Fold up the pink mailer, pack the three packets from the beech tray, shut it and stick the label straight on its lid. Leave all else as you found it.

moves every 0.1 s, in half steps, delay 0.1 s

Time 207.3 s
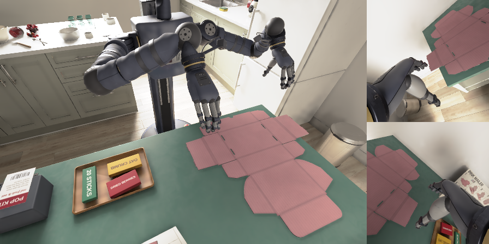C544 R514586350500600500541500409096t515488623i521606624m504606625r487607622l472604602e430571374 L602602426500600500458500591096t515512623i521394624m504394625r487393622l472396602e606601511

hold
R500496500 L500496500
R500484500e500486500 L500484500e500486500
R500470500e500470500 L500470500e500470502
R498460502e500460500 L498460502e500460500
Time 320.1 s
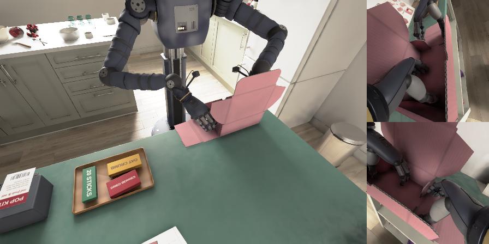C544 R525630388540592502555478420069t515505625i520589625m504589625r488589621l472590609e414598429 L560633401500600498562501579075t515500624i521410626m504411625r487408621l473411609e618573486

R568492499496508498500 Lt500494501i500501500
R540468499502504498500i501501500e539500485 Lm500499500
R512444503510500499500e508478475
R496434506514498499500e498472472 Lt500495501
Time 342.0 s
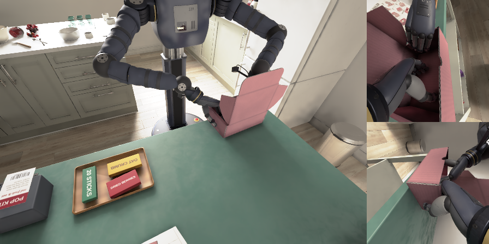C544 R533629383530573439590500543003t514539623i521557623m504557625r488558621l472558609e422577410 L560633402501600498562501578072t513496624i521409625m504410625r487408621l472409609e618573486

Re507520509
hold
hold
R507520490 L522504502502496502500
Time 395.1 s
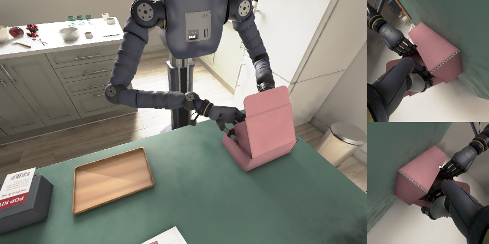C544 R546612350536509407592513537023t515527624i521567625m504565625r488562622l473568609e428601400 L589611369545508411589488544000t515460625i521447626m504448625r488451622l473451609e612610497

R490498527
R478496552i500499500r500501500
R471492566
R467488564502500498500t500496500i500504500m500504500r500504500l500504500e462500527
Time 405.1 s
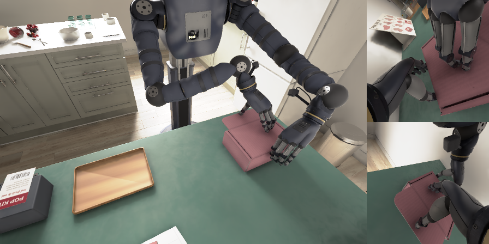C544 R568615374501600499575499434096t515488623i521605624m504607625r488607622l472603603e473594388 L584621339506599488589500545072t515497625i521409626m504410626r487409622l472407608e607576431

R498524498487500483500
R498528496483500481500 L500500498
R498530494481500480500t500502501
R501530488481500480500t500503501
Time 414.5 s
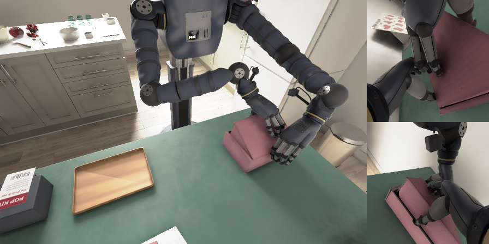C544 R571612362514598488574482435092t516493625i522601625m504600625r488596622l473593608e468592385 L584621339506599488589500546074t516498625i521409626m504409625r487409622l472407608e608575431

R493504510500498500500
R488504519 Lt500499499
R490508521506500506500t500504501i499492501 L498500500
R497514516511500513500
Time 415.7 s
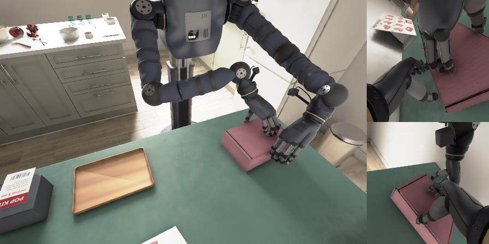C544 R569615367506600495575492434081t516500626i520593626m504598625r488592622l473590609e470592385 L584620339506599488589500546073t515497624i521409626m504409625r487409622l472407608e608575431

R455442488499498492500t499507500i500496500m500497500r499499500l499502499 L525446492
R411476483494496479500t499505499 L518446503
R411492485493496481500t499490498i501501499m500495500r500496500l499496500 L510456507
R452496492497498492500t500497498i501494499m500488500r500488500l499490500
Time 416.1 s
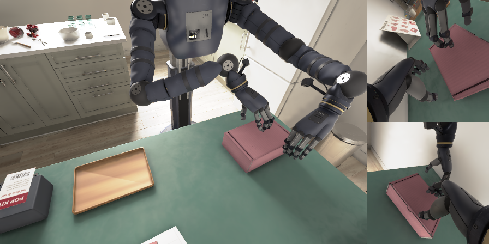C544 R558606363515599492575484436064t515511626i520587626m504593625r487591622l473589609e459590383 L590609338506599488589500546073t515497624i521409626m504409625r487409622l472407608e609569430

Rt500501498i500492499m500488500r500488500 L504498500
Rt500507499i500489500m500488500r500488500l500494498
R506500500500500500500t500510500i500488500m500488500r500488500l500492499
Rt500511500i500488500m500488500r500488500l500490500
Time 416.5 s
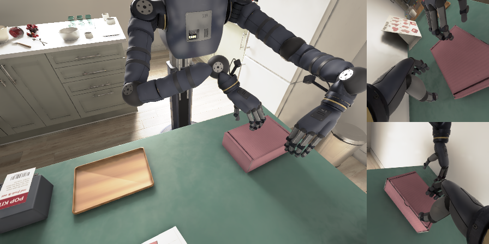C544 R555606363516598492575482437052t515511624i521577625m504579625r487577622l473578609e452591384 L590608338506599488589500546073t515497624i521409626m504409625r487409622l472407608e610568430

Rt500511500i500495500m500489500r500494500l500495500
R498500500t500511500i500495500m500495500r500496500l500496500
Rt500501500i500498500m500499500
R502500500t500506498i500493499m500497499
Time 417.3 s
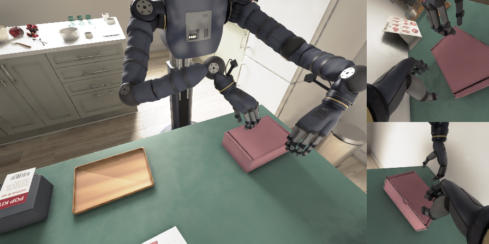C544 R551605362520597491575478438022t515528624i521564625m504566625r487566622l473568609e449591385 L591606338506599488589500546073t515497624i521409626m504409625r487409622l472407608e610568430

R397498480490496477500t500506499i500497500m500498500 L430476519486512499500t500488500i500510500m500512500r500512500l500512501
R391496479490494475500t500500501i500501501m500501500 L439488515488510499500t500488500i500510500m500512500r500512500l500512500
R391496479492494475500t500499500m500501500 L475496508t500497500m500505500r500505500l500504500
R393498480492496475500t500498501i500502500 L498500502500500500500t500498500i500505500m500504500r500504500l500503500
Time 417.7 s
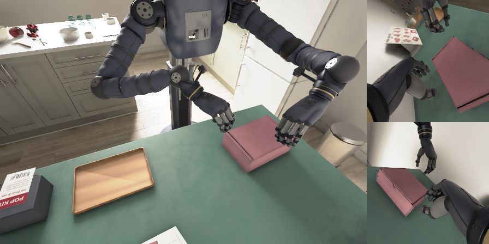C544 R529604357537591484572461442020t515529624i521564625m504565625r487566622l473568609e421590394 L580601341506598480592503540047t515484624i521420626m504423625r487423622l472421609e613571433

R395498480490496475500e383422561 Lt500497500i500505500
R395496480490496475500 Lt500501500i500501500m500500501
R395496478492494475500 Lt500495499i500504499m500502500
R396496476490494475500 Lt500499500i500502500m500501500
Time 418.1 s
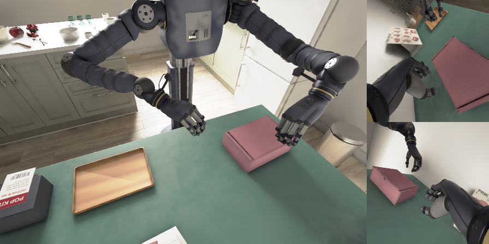C544 R506604353554582480565444448022t515528625i521565625m504566625r487566622l473568609e394574407 L580601341506598480591503540043t515483624i521425626m504425626r487425622l472423609e613571433

R392494473490498475500 Lt500494499i500504499m500502499
R393494478490496475500 Lt500500501i500499500m500499500
R395496482490494475500 Lm500499500
R395498482490494475500 L500500500t500502500
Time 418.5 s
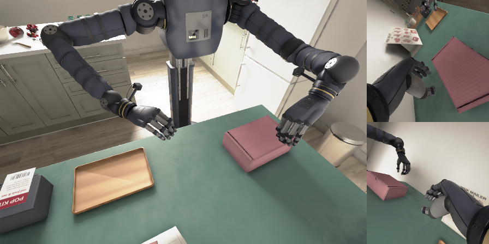C544 R482602347569568476554429455022t515528625i521565625m504566625r487566622l473568609e384552414 L581601341506598480591503540038t515479624i521427625m504426625r487425622l472423609e613571433

R395498480490494475500
R397498478492494475500
R397498478492494475500
R397498478490496475500
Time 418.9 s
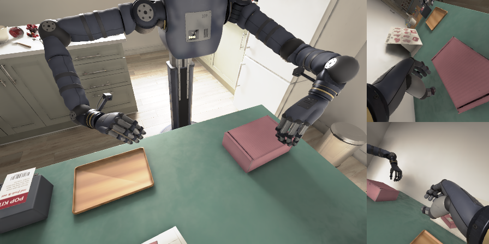C544 R459601342581552475541417462022t515528625i521565625m504566625r487566622l473568609e383549417 L581601341506598480591503540040t515481624i521426625m504426625r487425622l472423609e613571433

R399500478490496475500
R399504484489506483500
R400510492490522493500
R402514498492532501500
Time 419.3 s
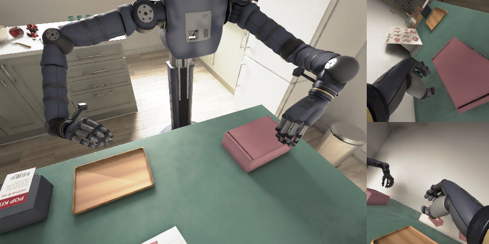C544 R436601338587538469528410468022t515528625i521565625m504566625r487566622l473568609e384554415 L580602341506598480591503540040t515481624i521426625m504426625r487425622l472423609e613571433

R402516500494534504500
R400516500494536506500
R402520498492536505500
R402518498492536505500
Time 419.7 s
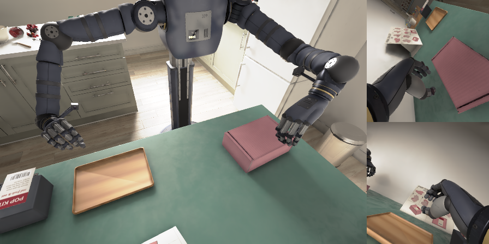C544 R412604337574538445522409466022t515528625i521565625m504566625r487566622l473568609e382551418 L581601341506598480591503540040t515481624i521426625m504426625r487425622l472423609e613571433

R402520500494536506500
R402518500494536506500
R402520498494536506500
R402520496492538505500
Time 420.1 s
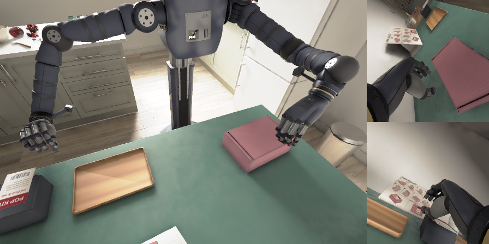C544 R389608336555537426517407466022t515528625i521565625m504566625r487566622l473568609e382553419 L581601341506598480591503540040t515481624i521426625m504426625r487425622l472423609e613571433

R404522496492536503500
R425534486494530504500
R452548476498522504500
R478538478498514502500
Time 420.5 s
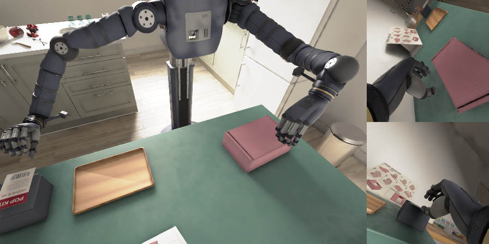C544 R370614333535535413513406468022t515528625i521565625m504566625r487566622l473568609e384562419 L580601341506598480591503540040t515481624i521426625m504426625r487425622l472423609e613571433

R495516490
hold
hold
hold
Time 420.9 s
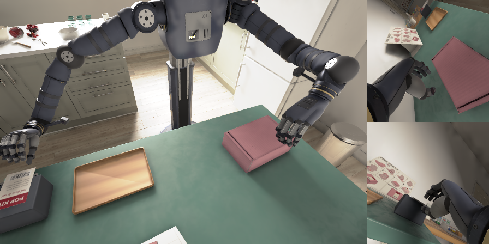C544 R368617331531534411512406468022t515528625i521565625m504566625r487566622l473568609e386570418 L581602341506598480591503540040t515481624i521426625m504426625r487425622l472423609e613571433

hold
R500502498
hold
hold
R510502475
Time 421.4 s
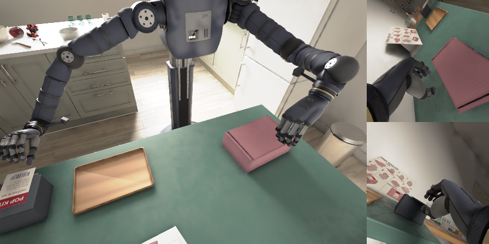C544 R368617331531534411512406468022t515528625i521565625m504566625r487566622l473568609e387570418 L581602341506598480591503540040t515481624i521426625m504426625r487425622l472423609e613571433

R520504449
R522506444
R518504453
R510500475
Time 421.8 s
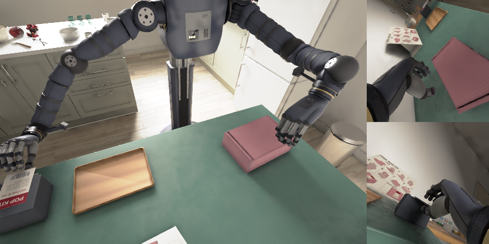C544 R371618322531534411512406468022t515528625i521565625m504566625r487566622l473568609e391575415 L581601341506598480591503540040t515481624i521426625m504426625r487425622l472423609e613571433

R503498492
hold
Rt500505500i500497500m500496500r500495500l500496500
Ri500496500m500495500r500494500l500495500
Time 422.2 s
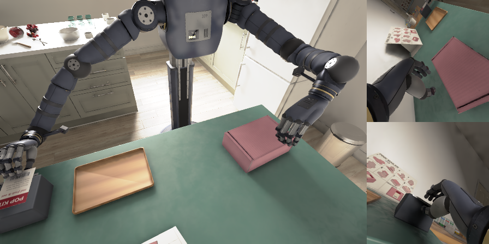C544 R373618319531534411512406468022t515528625i521565625m504566625r487566622l473568609e393577413 L581601341506598480591503540040t515481624i521426625m504426625r487425622l472423609e613571433

Rt500505500i500496500m500495500r500494500l500495500
Rt500505500i500496500m500495500r500494500l500495500
Rt500505500i500496500m500495500r500494500l500495500
Rt500505500i500496500m500495500r500494500l500495500
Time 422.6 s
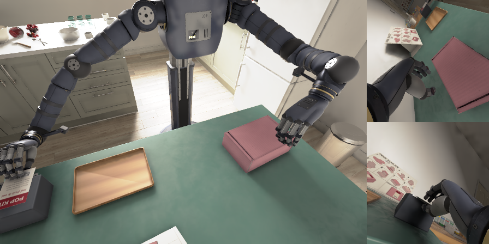C544 R373618319531534411512406468011t515534625i521561625m504560625r487559622l473562609e393577413 L581602341506598480591503540040t515481624i521426625m504426625r487425622l472423609e613571433

Rt500505500i500495500m500495500r500494500l500495500
Rt500505500i500495500m500495500l500495500
R500496502t499504500i500495500m500499500r500498499l500496500
R500476504t500503499i500497500m500499499r500498499l500496500
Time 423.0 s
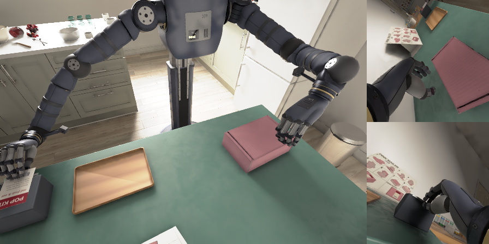C544 R372618319531534411512406468000t515539625i521555625m504554626r487553623l473555609e393577413 L581601341506598480591503540040t515481624i521426625m504426625r487425622l472423609e613571433

R498448506t500507498i500498499m500498499l500497500
R495418512t501511496i500497498m500497499r501498499
R497406518t501513495i499496497m500496498r501498499
R499438512t501511496i499494498
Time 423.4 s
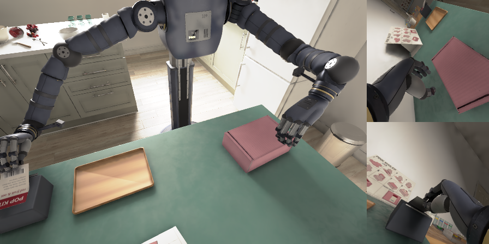C544 R372608320531534411512406468000t515542625i521554625m504554626r487551622l473551609e385563416 L580602341506598480591503540040t515481624i521426625m504426625r487425622l472423609e613571433

R500480502i499493498m500495498l500499500
R500502498
hold
R506500502
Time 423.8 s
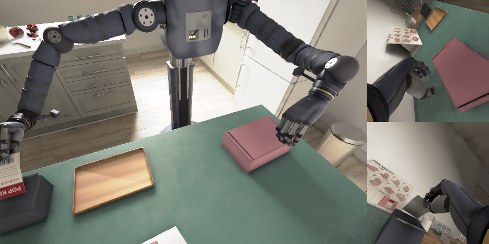C544 R372600321531534411512406468000t515543624i520554625m504553625r488550621l473551609e383554418 L581602341506598480591503540040t515481624i521426625m504426625r487425622l472423609e613571433

R543498511 L501498508500496500500
R583498521500498500500 L501498510500492500500
R598498524 L501500508500494500500
R599498522500498500500
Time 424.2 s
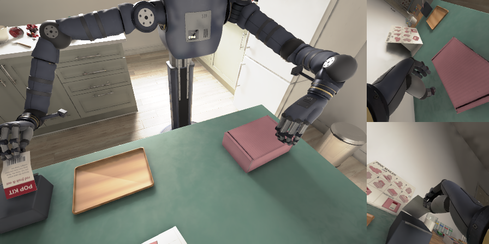C544 R381600324531534411512406468000t515543624i520554625m504553625r488550621l473550609e382549419 L580601342507598480590503543040t515481624i521426625m504426625r487425622l472423609e614571434

R599500522
R599500522500496500500
R599500522 L500500500
R599498522
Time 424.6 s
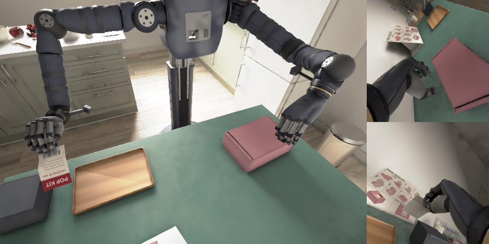C544 R403600329532534412512406468000t515543624i520554625m504553625r488550621l473550609e381542420 L580601342507598480590503544040t515481624i521426625m504426625r487425622l472423609e614572435

R598498524500496500500
R598500524
R599500522
R599498522500498498500
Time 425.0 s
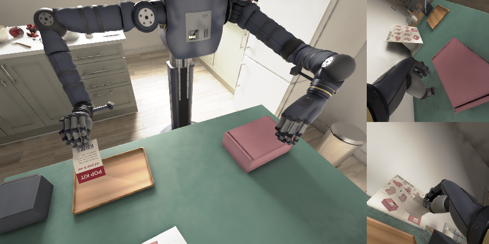C544 R425599334534534412513406468000t515543624i520554625m504553625r488550621l473550609e381542420 L581601342507598480590503544040t515481624i521426625m504426625r487425622l472423609e614572435

R599498522500496498500
R599498522500496500500
R599500522
R598500524500498500500
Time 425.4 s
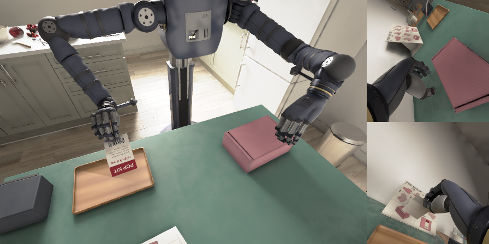C544 R447599339535534413513406468000t515543624i520554625m504553625r488550621l473550609e382549419 L581601342507598480590503544040t515481624i521426625m504426625r487425622l472423609e614572435

R598500524500496500500
R599500522
R597500522e528566478
R598500524500498500500
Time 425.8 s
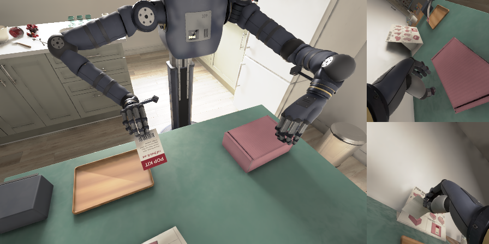C544 R469599344536534413513406468000t515543624i520554625m504553625r488550621l473550609e385562416 L581601342507598480590503544040t515481624i521426625m504426625r487425622l472423609e614572435

R599498522500496500500
R599498522
R596498524
R596500524500498500500
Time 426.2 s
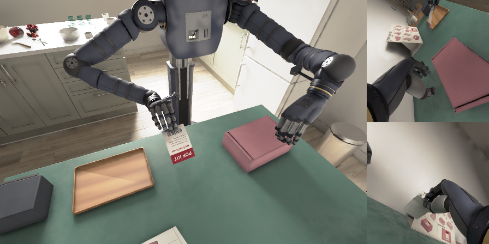C544 R491599349537534414514406468000t515543624i520554625m504553625r488550621l473550609e395579411 L581601342507598480590503544040t515481624i521426625m504426625r487425622l472423609e614572435

R599500522500496500500e572568478
R599500522e578562478
R599500522e583560484
R598500524500498500500e587556489
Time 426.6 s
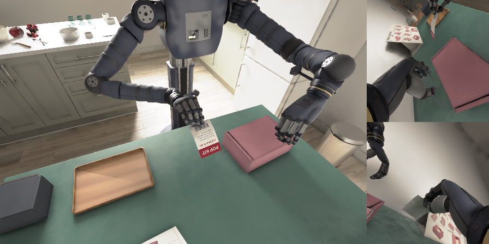C544 R513599355539534414514406469000t515543624i520554625m504553625r488550621l473550609e411595407 L581601342507598480590503544040t515481624i521426625m504426625r487425622l472423609e614572435

R596498524e589548491
R596500524500496500500e591542493
R599500522e593536495
R599498522e596530500
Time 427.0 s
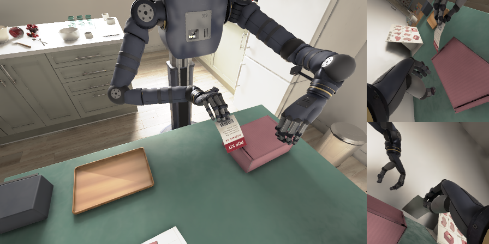C544 R535599360540534415515406469000t515543624i520554625m504553625r488550621l473550609e431606405 L581601342507598480590503544040t515481624i521426625m504426625r487425622l472423609e614572435

R598498524500498500500e596524502
R591504521e588518505
R555522510500498500500
R518540497
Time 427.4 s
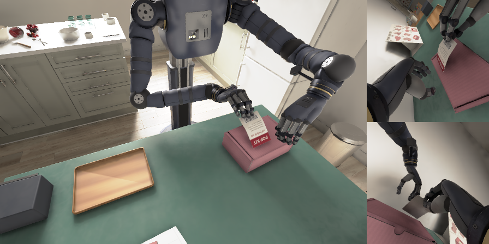C544 R557599365541534415515406469000t515543624i520554625m504553625r488550621l473550609e453612405 L581602342507598480590503544040t515481624i521426625m504426625r487425622l472423609e614572435

R501552492t501509497i500493497m501495497
R501548492
R502528496
R502510500
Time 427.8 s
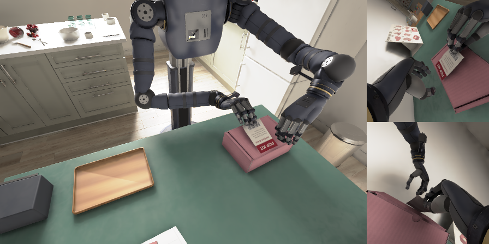C544 R560609364541534415515406470000t515542624i521554625m505553625r488550621l473550609e455613407 L580601342507598480590503544040t515481624i521426625m504426625r487425622l472423609e614572435

hold
hold
hold
hold
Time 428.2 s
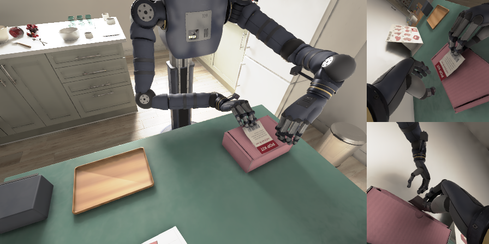C544 R560610364541534416515406470000t515542624i521554625m505552625r488550621l473550609e455613408 L581601342507598480590503544040t515481624i521426625m504426625r487425622l472423609e614572435

R500498500
hold
hold
hold
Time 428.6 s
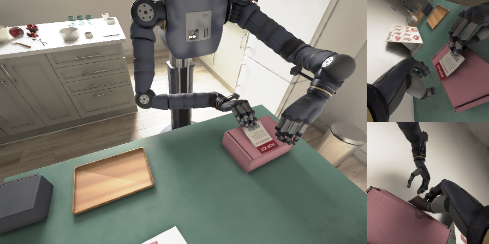C544 R560610364541534416516406470000t515542624i521554625m505552625r488550621l473550609e455613408 L581601342507598480590503544040t515481624i521426625m504426625r487425622l472423609e614572435

R493498508500494500500
R487498513500488500500
hold
hold
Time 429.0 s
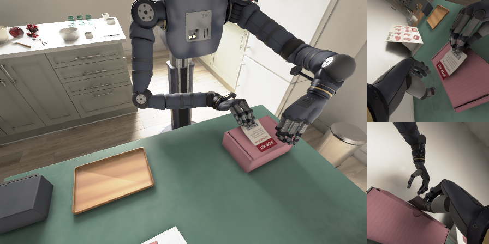C544 R558610365546534418517406470000t515542624i521554625m505552625r488550621l473550609e452613407 L581601342507598480590503544040t515481624i521426625m504426625r487425622l472423609e614572435

R500502500
hold
hold
hold
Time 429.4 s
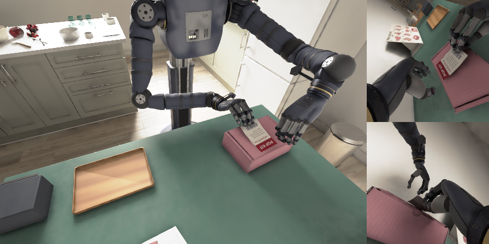C544 R558610365546534418517406470000t515542624i521554625m505552625r488550621l473550609e451613407 L581601342507598480590503544040t515481624i521426625m504426625r487425622l472423609e614572435

L478518504
L457538509
L451546510
L453542510500498500500
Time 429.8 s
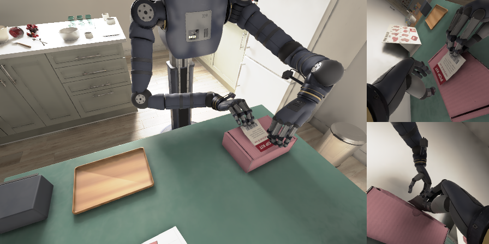C544 R558610365546534418517406470000t515542624i521554625m505552625r488550621l473550609e451613407 L575607343507598481590503544040t515481624i521426625m504426625r487425622l472423609e613574435

L471536508
L492530503
L500528500
Rt501507497i500495498m500497498 L502524500
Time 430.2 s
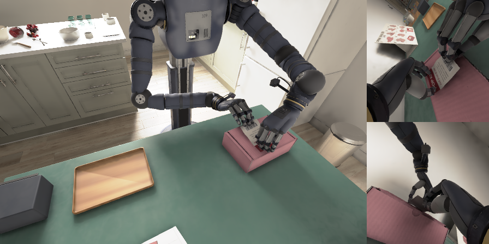C544 R558610365546534418517406470000t515542624i521554625m505552625r488550621l473550609e451613407 L569614345507598480589503545040t515481624i521426625m504426625r487425622l472423609e611579436

Rt500503499i500498499m500499499 L502522500
Rt500499500i500501500m500501500r500501500l500501500 Lt500500501
Rt500499500i500503500m500503500r500503500l500503500 Lt501498501i500501500m500501500
Rt499497499i500504500m500504500r500504500l500504500 Lt501493500i500504500m500502500
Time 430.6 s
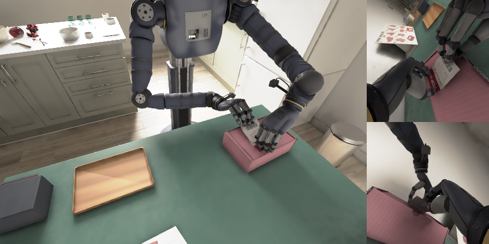C544 R558610366546534418517406471000t516540625i521554625m505553625r488550621l473551609e451613407 L569615345507598480589503545040t514481624i521426625m504426625r487425622l472423609e611580436

Rt499497499i500505500m500505500r500505500l500505500 Lt501490498i500505499m500503499
Rt499492499i500506500m500506500r500509500l500508500 Lt501491499
R500500498t499493500m500505501r500508501l500506500 Lt501494500i500503500m500501500
Rt499494500r500506501l500507500 L500522498t501496500i500500501m500499500
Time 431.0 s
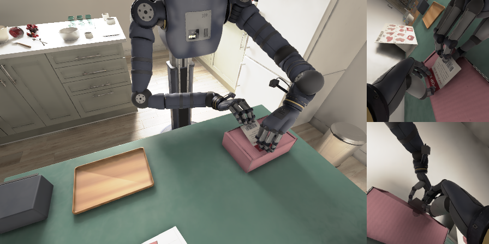C544 R558610366546534418517406471012t515532624i521560625m505560625r488558621l473558609e451613407 L570615345508598480589502545035t514479624i521430624m504428624r487425622l472423609e611580436

Ri500501501l499505500 Lt501498500i500498500
Lt501498500i500497500m500499500
Rt499500499m499501500 Lt501499500
Rt499501499 Lm500499501
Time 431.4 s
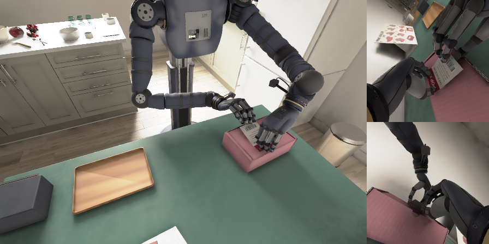C544 R558610366546534418517406471018t515528624i521562626m505562625r488562622l472564609e451613407 L570615345508598480589502545036t514479624i521429625m504427625r487425622l472423609e611580437

hold
Rt499503500 Lt501500501
hold
R498502500t499503500 Li501497501
